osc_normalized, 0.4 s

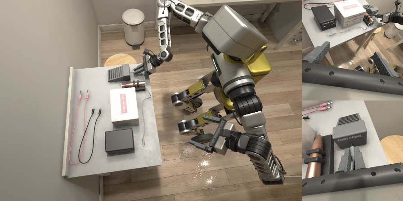R 475 -174 40, 83 -3 -56, -3 -100 0, 11. L 271 284 239, 57 -55 -61, -68 -73 2, 110. Base. Camera 513 424 903, -10 -41 -91, -98 17 3

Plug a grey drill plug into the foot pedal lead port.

[0.033, 0.000, -0.001, 0.012, -0.016, -0.001, 1.00, 0.000, 0.000, 0.000, 0.000, 0.000, 0.000, -1.00, 0.000, 0.000, 0.000]
